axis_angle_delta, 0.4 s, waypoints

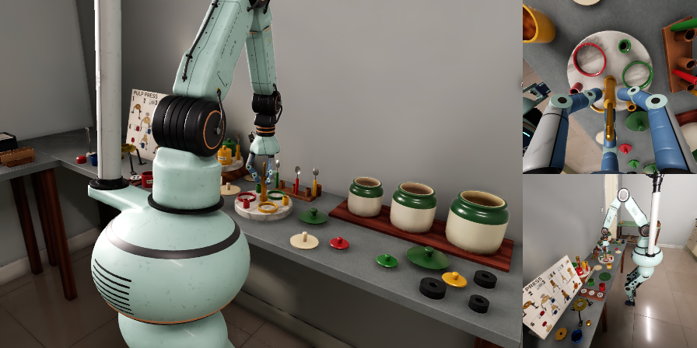R 376 80 869, 0 0 -100, 59 -81 0, 27, tips 0 -21 147, 18 11 146, -18 11 147. Base. Camera -565 -564 1322, 77 53 -36, 58 -82 2

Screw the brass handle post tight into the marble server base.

position: -0.1 0.0 0.1; rotation: 0.00 0.00 1.00 54.2; gripper: 2.6; thumb: 0.0 0.1 0.0; index: 0.0 0.0 0.0; middle: 0.0 0.0 0.0
base: 0.0 0.0 0.0
